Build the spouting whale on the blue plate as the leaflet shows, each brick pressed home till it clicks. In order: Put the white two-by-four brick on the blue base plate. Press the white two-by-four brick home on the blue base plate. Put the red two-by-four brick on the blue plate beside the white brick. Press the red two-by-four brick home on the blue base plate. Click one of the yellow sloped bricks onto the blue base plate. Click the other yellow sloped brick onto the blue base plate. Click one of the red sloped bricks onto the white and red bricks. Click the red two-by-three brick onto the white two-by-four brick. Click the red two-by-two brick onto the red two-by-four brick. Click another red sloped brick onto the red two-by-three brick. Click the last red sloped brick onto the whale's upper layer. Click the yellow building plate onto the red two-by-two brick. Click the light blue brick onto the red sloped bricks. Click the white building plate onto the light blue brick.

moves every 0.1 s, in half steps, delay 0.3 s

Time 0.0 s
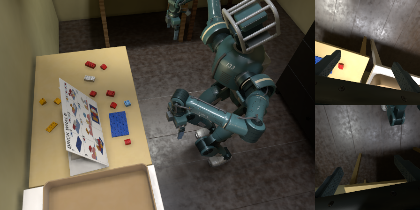C554 R534768582501600500531500405110e593720628 L529763409501600499532499405110e598719380

hold
R500496500 L500496500
R500484500e500484500 L500484500e500484500
R500468500e500466500 L500466500e500466500
R500454500e500456500 L500452500e500454500
R500444500e498456501 L500446500e499452503
R500448500e498456501 L500450500e500454500
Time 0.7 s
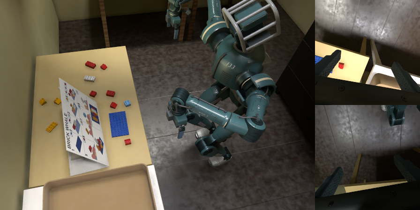C554 R534763582501600500531500405110e593717628 L529758409501600499532499405110e598715380

R500454500e500454500 L500452500e500456500
R500458500e500456500 L500458500e500456500
R500456500e500456500 L500458500e500456500
R500458500e500456500 L500458500e500456500
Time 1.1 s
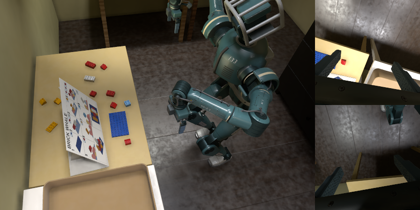C554 R534754582501600500531500405110e593707628 L529749409501600500532499405110e598706380

R500464500e502456499 L500464500e499460498
R500478500e502464499 L500478500e501468497
hold
hold
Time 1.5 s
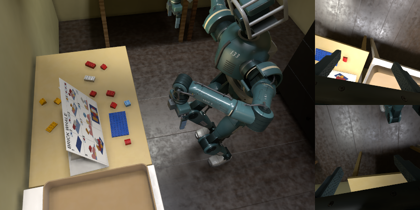C554 R534745582501600500531500405110e593698628 L529740409501600499532499405110e598696380

hold
hold
L500498500
B501499502
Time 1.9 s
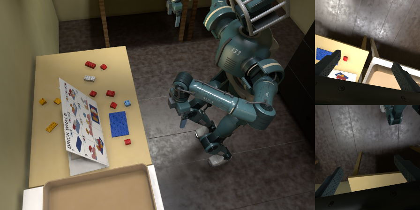C554 R534744582501600500531500405110e593696628 L529739409501600499532499405110e598695380

B504498508
B509495519
B514492530
B520489540
B524486549
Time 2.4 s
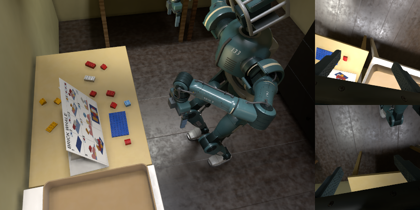C554 R532744581501600500533500405110e588696627 L529739408500600499533499406110e599695380

B528484558
B532483566
B535482572
B538481576
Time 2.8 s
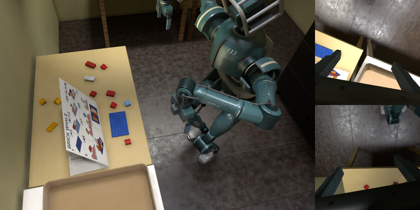C554 R513744570501600500544500410110e560696623 L532739399501600500545499411110e606695380

B539480579
B540479582
B540479583
B540479581
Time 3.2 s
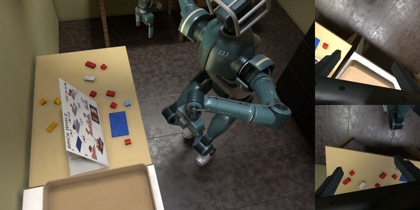C554 R481744544501600500565500424110e518696608 L541739382501600500565499424110e616695381

B539480579
B537481575
B534482570
B531484563
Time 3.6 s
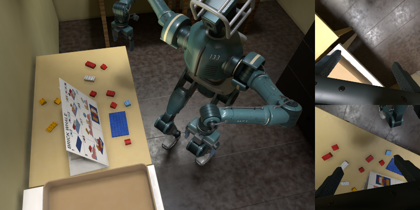C554 R459744515501600500579500439110e477696582 L552739369501600500580499439110e627695385

B527485556
B523487547
B518490538
B513493528
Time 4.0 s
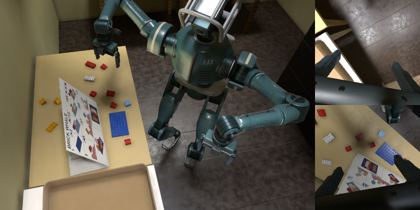C554 R445744484501600501590500456110e450696555 L564739360501600500590499457110e635695390

B508495517
hold
hold
hold
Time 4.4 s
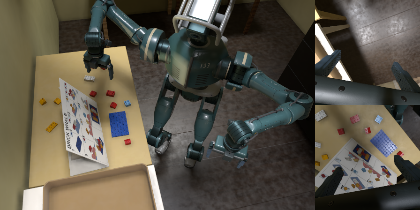C554 R440744467501600501594500466110e439696541 L572739356501600500594499466110e638695393

hold
hold
hold
hold
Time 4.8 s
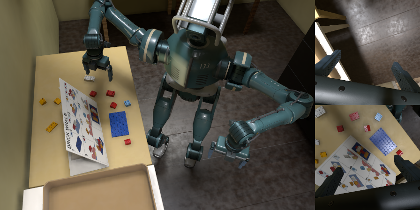C554 R440744467501600501594500466110e439696541 L572739356501600500594499467110e638695393

R491518524500512500460
R479536550500524500460
R469554576501538502460
R464566591501546502460
R463574600500550500460e575506563
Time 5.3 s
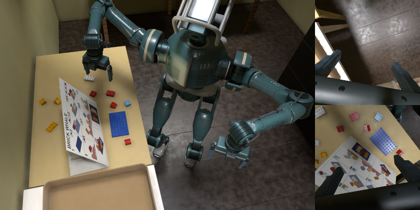C554 R438748471501600500591500458099e444694546 L572739356501600500594499467110e638695393

R461574602500550500465e565518554
R461576602500550500500e559514541
R461574602502550499500
R461574602503550501500
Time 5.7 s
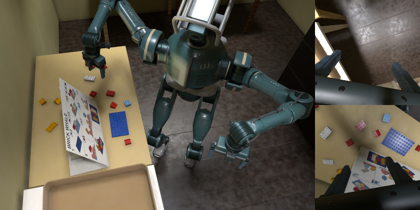C554 R431760489501600500574499433067e460694559 L572739356501600500594499467110e638694393

R461574600503550501500
R461574600500550500500e515502507
R461574600500550500500
R463574600501550502500
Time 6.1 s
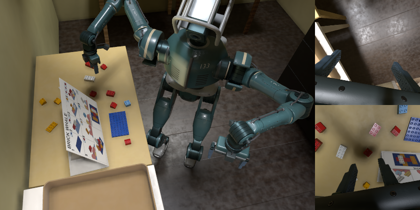C554 R422778512501600500540500408046e468695563 L572739356501600500594499467110e638695393

R463574600501552502500
R461572600502552499500
R460572599502550499500e483546506
R462572598501548502500e483554506
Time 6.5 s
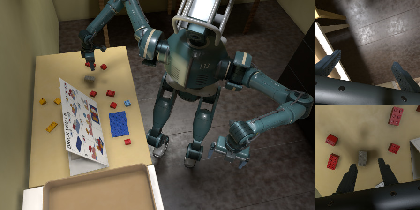C554 R415792531500600499509499400046e468699565 L572739356501600500594499467110e638695393

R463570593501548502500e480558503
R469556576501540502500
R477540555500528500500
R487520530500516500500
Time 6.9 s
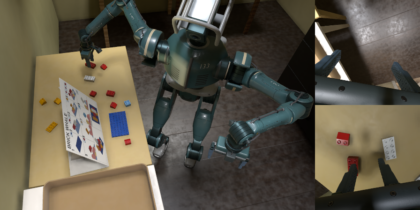C554 R406809555500600500468500405046e464710566 L572739356501600500594499467110e638694393

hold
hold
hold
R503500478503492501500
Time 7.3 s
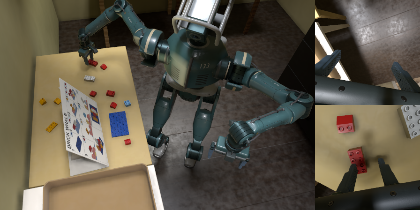C554 R402815562500600499455500411046e462715565 L572739356501600500594499467110e638694393

R505500454503486501500
R506498426500478500500
R507498411500474500500
R508498402500472500500e478486484
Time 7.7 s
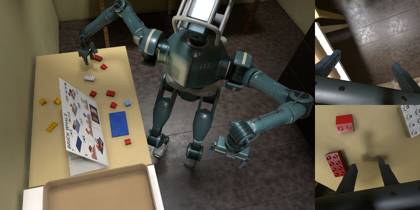C554 R403815559500600500458500409046e461714565 L572739356501600500594499467110e638694393

R510498406500472500500e475494483
R507498423500478500500e481498488
R505498447500484500500e483498489
R503500472
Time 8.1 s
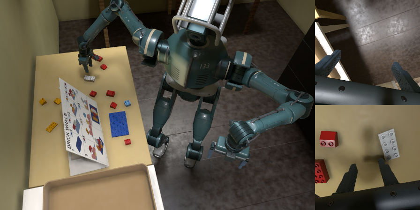C554 R404814541500600501475500403046e456711562 L572739356501600500594499467110e638695393

hold
hold
hold
hold
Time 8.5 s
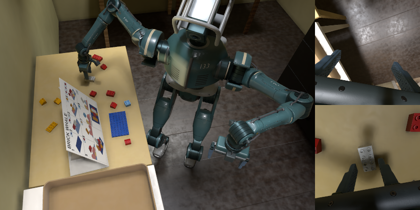C554 R406814531500600501485501401046e454710560 L572739356501600500594499467110e637695393

R503516501
R503532501499502498500
R503538501
R503532501500502500460
R503518501500500500460
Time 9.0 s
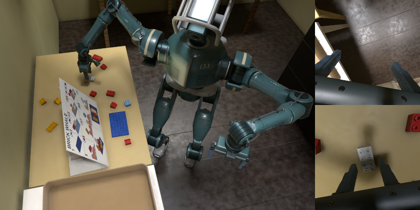C554 R406817531500600500484500401046e453712559 L572739356501600500594499467110e638695393

R500506500498500501460
R500500500500500500464
R500500500500500500500
hold
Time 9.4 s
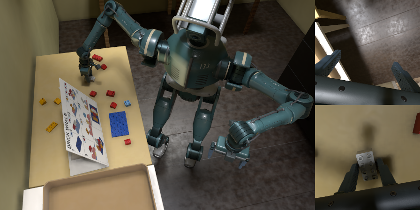C554 R406822531500600500484500401031e451714558 L572739356501600500594499467110e638695393

R501496497
R506474492500494500500
R516452478500482500500e521476512
R538456445500458500500e512476504
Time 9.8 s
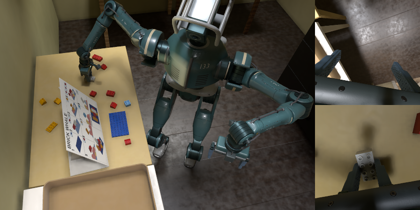C554 R406822531500600500484500401031e451713558 L572739356501600500594499467110e638695393

R558476410500434500500e495482493
R571490393500420500500e479490482
R572496390500418500500e468498475
R572498390500420500500e456506464
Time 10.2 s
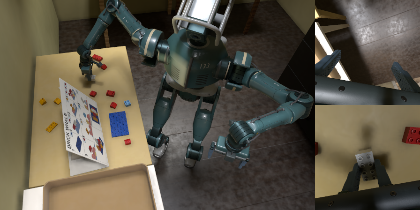C554 R412814523500600500505500400031e453709559 L572739356501600500594499467110e638695393

R573498388500420500500e446512453
R573496388500418500500e441522446
R573496388500418500500e437534435
R571496388499418498500e435540421
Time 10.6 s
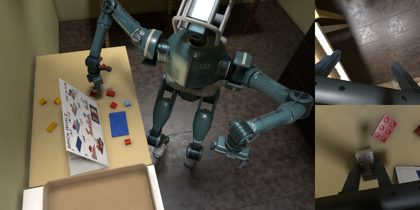C554 R429813497500600500566500425031e444709552 L572739356501600500594499467110e638694393

R571496388499420498500e435546404
R571498388500420500500e437550393
R570504395500424500500
R553520422500444500500
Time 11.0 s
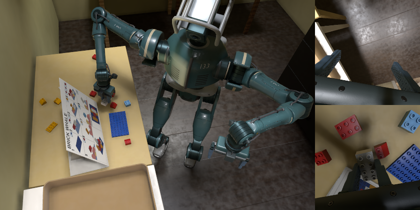C554 R442812477500600500595500469031e430717536 L572739356501600500594499467110e638694393

R531534455500468500500
R513528483498486501500
R504512494
R500500500500500500500
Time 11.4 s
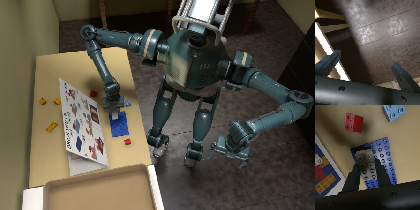C554 R455816457500600501598500518031e422727515 L572739356501600500594499467110e638695393

hold
hold
R502504506
R506510511
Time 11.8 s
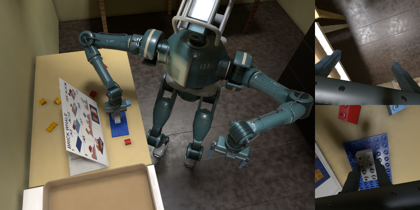C554 R456817457500600500598500520031e422727514 L572739356501600500594499467110e638695393

R505512509500502500500
R501510504
R499506503
hold
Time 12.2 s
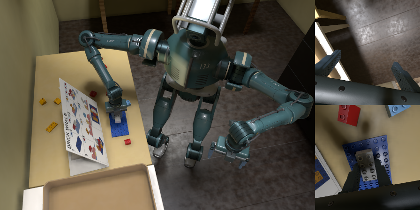C554 R457818458500600500598500520031e422728514 L572739356501600500594499467110e638695393

hold
R497502499
R499502498
R501504497
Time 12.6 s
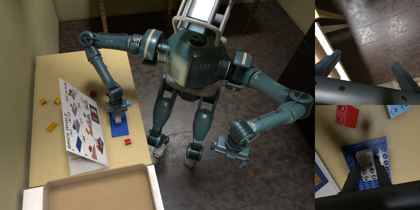C554 R457819458500600500598500519031e422728514 L572739356501600500594499467110e638695393

R502504499
R503504501
hold
R499504503
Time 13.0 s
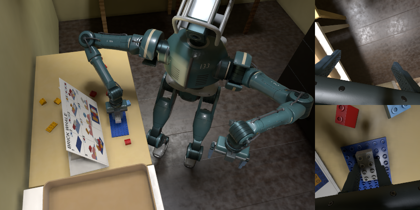C554 R457819458500600500598500519031e422728514 L572739356501600500594499467110e638695393

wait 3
R498502501
hold
R498500501500500500510
hold
R500500500
hold
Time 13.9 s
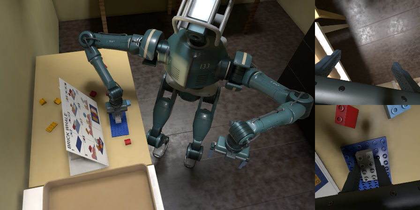C554 R457819458500600500598500519031e422728514 L572739356501600500594499467110e638695393

R500498500
R500482500
R500468500
R502472499
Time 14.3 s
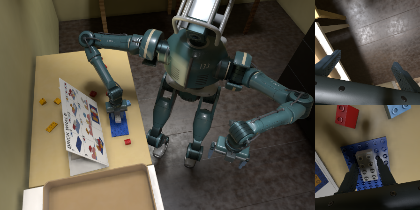C554 R456819459500600500598500519041e422728514 L572739356501600500594499467110e638695393

R502488499
hold
hold
R500500500500500500472
